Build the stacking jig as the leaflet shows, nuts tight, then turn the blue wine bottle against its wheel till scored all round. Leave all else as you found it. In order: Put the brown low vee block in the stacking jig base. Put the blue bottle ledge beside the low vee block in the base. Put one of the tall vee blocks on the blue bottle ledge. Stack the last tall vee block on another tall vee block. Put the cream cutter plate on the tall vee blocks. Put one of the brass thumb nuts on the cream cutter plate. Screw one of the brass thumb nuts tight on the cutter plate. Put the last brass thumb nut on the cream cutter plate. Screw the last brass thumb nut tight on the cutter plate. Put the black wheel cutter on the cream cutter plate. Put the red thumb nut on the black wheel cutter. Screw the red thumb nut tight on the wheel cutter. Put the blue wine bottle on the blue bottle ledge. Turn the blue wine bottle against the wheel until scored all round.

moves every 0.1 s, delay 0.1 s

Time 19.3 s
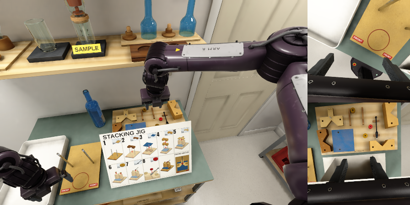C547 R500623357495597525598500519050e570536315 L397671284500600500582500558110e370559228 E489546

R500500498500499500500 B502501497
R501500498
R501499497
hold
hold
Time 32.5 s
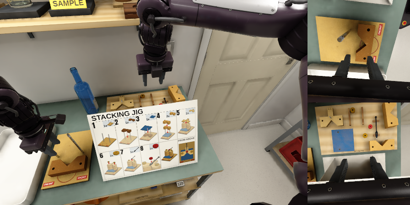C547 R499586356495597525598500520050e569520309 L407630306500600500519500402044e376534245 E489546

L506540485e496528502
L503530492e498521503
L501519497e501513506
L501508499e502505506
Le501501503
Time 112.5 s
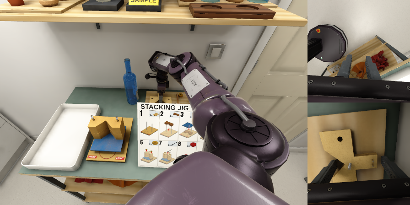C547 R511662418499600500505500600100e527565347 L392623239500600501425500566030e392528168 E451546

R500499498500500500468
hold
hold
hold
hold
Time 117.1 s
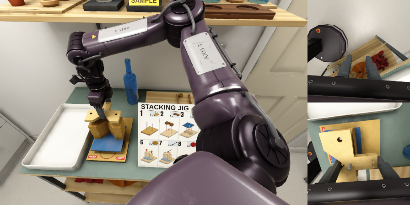C547 R447619350499600499505501600079e519528342 L392624239500600501425500566030e392528169 E451546

R499500499
R500500499
R501501498
R502503499
R502506499
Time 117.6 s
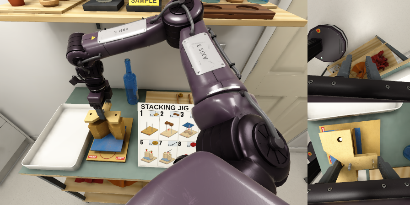C547 R447620350499600500505500600079e519529342 L392624239500600501425500566030e392528169 E451546

R503507499
R503507499
R501504500
R499501501
R500501499
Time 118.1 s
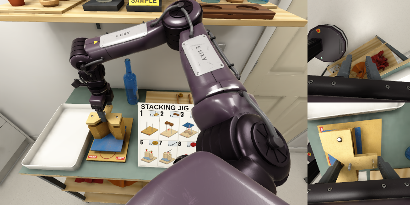C547 R447623350499600499505501600079e519530343 L392624239500600501425500566030e392528169 E451546

R502501498
R502501500
R501500502
R501501500
R501503499
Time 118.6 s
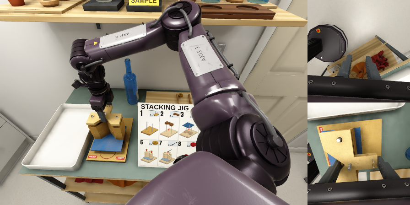C547 R447624350499600499505501600079e518531343 L392624239500600501425500566030e392528169 E451546

R501503499
hold
hold
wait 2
R501500499
R501502499
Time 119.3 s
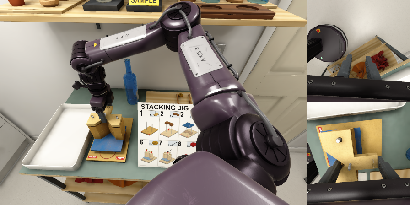C547 R447625350499600500505500600079e518531343 L392624239500600501425500566030e392528169 E451546

R501503498
R501503498
hold
hold
hold
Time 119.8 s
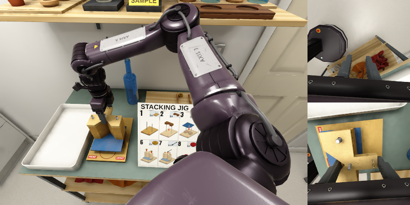C547 R447627350499600500505500600079e518532343 L392624239500600501425500566030e392528169 E451546

R501500499500500500515
hold
hold
hold
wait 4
R501494499
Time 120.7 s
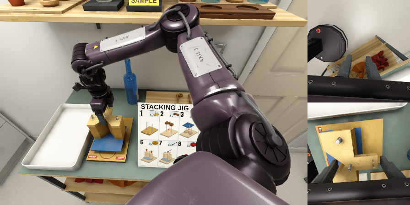C547 R447627350499600500505500600094e518532343 L392624239500600501425500566030e392528169 E451546

R501484500
R508475505503500500500e507487497
R521469513507500500500e517482497
R533473522509500499500
R544485529511500499500
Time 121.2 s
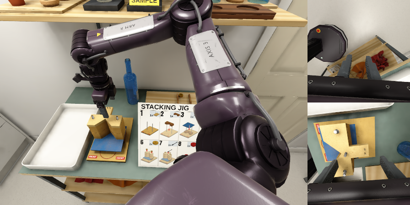C547 R453615354499600507505493600094e523527343 L393624239500600501425500566030e393529169 E451546

R548503530509498499500
R546519525503495499500
R542531520497494499500e530516503
R539537517494493499500e526518502
R539536517493492499500e526525502
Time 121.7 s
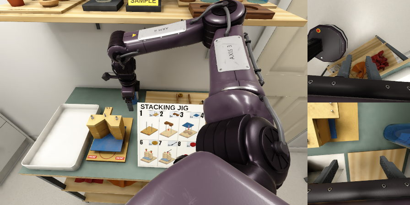C547 R476624368500599512498488599094e543530344 L392623239500600501425500566030e392528169 E451546

R540532519494492500500e527530501
R542527523495493500500e523525499
R544521528497492500500e518521498
R544515531498492500500
R544511533499492499500
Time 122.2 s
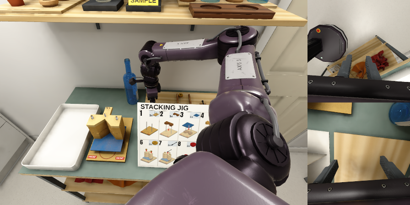C547 R499639381499600502482498598094e558544344 L392623239500600501425500566030e392529169 E451546

R543508535500492499500
R542507535500492500500
R543507535500492500500e499507501
R543506535500492500500e492510504
R543507535500492500500e485509506
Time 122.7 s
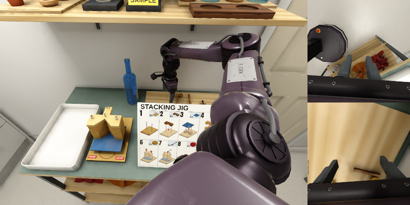C547 R522644401499600500468499595094e562548343 L392623239500600501425500566030e392528169 E451546

R543507535500492499500e475509510
R540510532500493499500e466516510
R533515526500494500500e460522509
R523518519501496500500e462527506
R511516509501498500500
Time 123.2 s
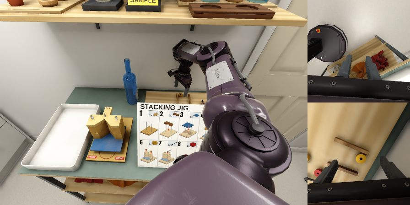C547 R543651419499600499455501590094e548556347 L392623239500600501425500566030e392528168 E451546

R503513501
hold
R500500497
hold
hold
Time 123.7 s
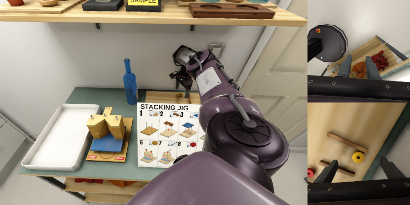C547 R545656421499600499455500589094e541563347 L392623239500600501425500566030e392528168 E451546

hold
hold
R499498497
R499497496
hold
hold
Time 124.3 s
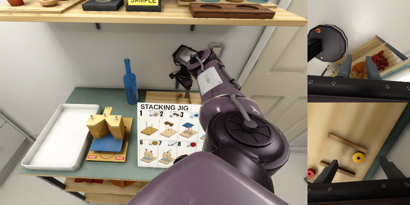C547 R545656420500600499455500589094e542562347 L392623239500600501425500566030e392528168 E451546

hold
R500506497501499499460
R500512496501499499460
R500514496500500500460
R500512498
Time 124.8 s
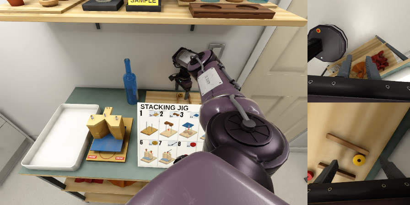C547 R545660420500600500454500589094e542563347 L392623239500600501425500566030e392528168 E451546

R500506498
R500501497501499500464
hold
hold
hold
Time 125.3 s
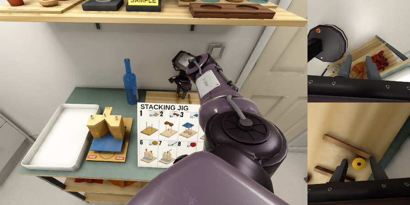C547 R544663420500600500453500588050e541566347 L392623239500600501425500566030e392528168 E451546

R500498498
hold
hold
hold
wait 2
R501498497
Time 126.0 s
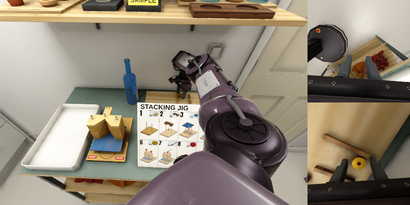C547 R544662420500600500453500588050e541566347 L392623239500600501425500566030e392528168 E451546

hold
hold
hold
R500499498500501500468
hold
hold
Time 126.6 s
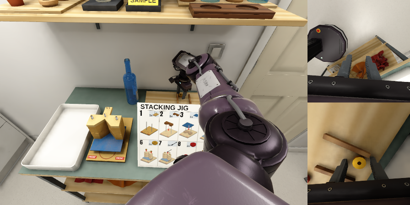C547 R545662420500600500454500589050e541566347 L392623239500600501425500566030e392528168 E451546

R500498497
hold
hold
hold
hold
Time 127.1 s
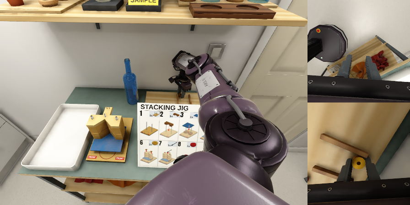C547 R545663420500600500454500589029e541566346 L392623239500600501425500566030e392528168 E451546

R500493497
R500483498500499500500
R495473494500493500500
R485464485501483500500
R474465477502470500500
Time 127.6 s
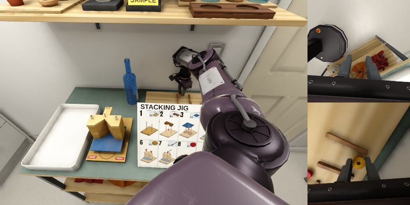C547 R544656419500600500450500587029e545560347 L392623239500600501425500566030e392528168 E451546

R466475470502459499500
R460484467501453499500
R458487467501451498500
R458488468502451498500
R458487468502451498500
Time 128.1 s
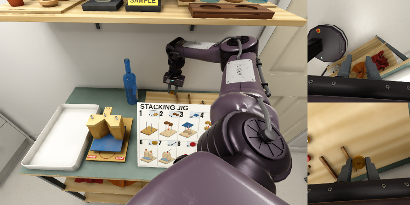C547 R525644405501600504404500528029e562550343 L392623239500600501425500566030e392528169 E451546

R460486467501452498500
R459486466501451497500
R460487467502452497500
R459487468502452497500e484489505
R459486467501452496500
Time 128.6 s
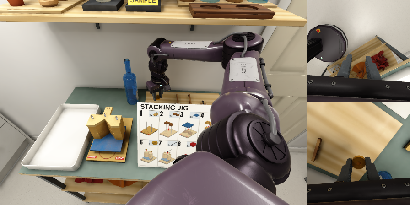C547 R503637388500600508420505440029e562547343 L392623239500600501425500566030e392528169 E451546

R458484467501452495500
R459481468501454495500e470483506
R460475470501457496500e468479504
R461469473501461496500e466478502
R461467474501465496500e465478500
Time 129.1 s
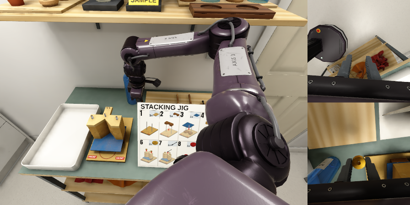C547 R480628371500599511497511401029e549538345 L392623239500600501425500566030e392528169 E451546

R460469474499464496500e462477497
R457473473498461496500e457476494
R455479473497458496500e454478491
R453485472495455496500e452483489
R452488471494453497500e451487486
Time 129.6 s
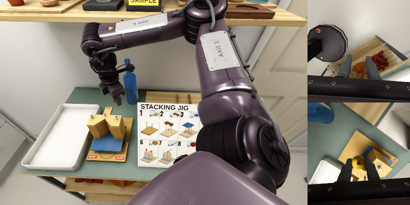C547 R457613357500600509566507425029e528526343 L392623239500600501425500566030e392528169 E451546

R452489471494452498500e451486481
R460492475495459499500e458486479
R474498484497473500500e471493485
R488502492498486501500e485500493
R498502497499494501500
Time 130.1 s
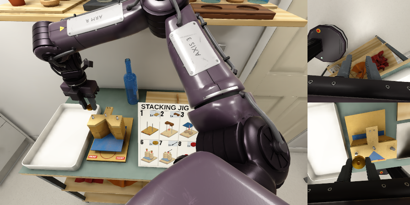C547 R434609344501600501600499492029e507519334 L393624239500600501425500566030e393528169 E451546

hold
R502499501
hold
R501502499
R502507500500499500500
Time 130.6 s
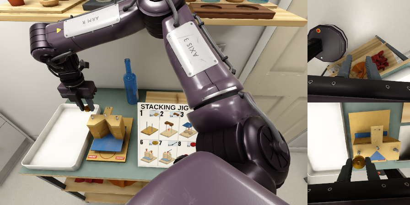C547 R433609343500600500600500497029e505519333 L392623239500600501425500566030e392528169 E451546

R502513501500497500500
R502518501501495501500
R502518501501496501500
R502513500500498500500
R501510499
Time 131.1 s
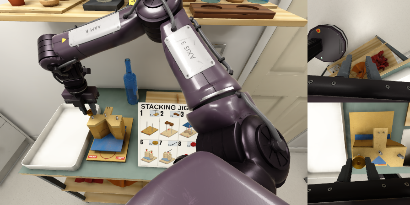C547 R433617343500600500600500503029e505522335 L392623239500600501425500566030e392528169 E451546

R501509499
R501508500
R502506500
R502503500500513501500
R501501500500535501500
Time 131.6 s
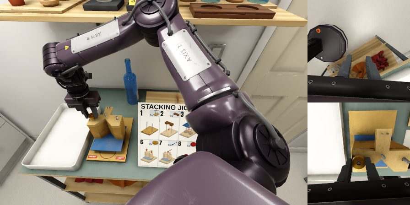C547 R433622343500600500600500503028e503524336 L392623239500600501425500566030e392528169 E451546

R501501500500551500500
R501501500500556500500
R502501500500557500500
R502501500500557500500
R502501500500557500500e498505501
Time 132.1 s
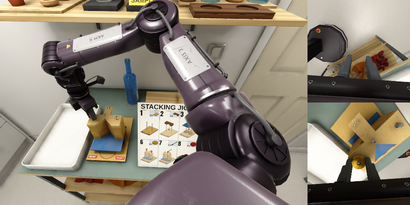C547 R433622343500600500566500425028e504530339 L392623239500600501425500566030e392528169 E451546

R502501500500557500500e497501499
R502501499500557500500e496500498
R502501499500557500500
R502501499500557500500e496502499
R502501499500557500500
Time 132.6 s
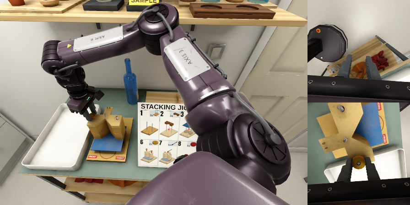C547 R433622343500600500465500406028e505532339 L392623239500600501425500566030e392528169 E451546

R502501499500556500500e496501499
R502501499500556500500e496499498
R502501499500556500500e496500498
R502501498500557500500e497502499
R501501498500557500500e497502499
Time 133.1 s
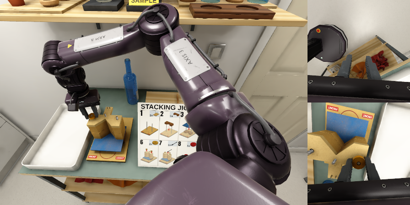C547 R433622344500600500401500486028e505531339 L392623239500600501425500566030e392528169 E451546

R501501498499557500500e497503500
R501501498499556500500e497503500
R501501499500556500500e496500498
R501501499500556500500e497502499
R501501499500557500500e497502499
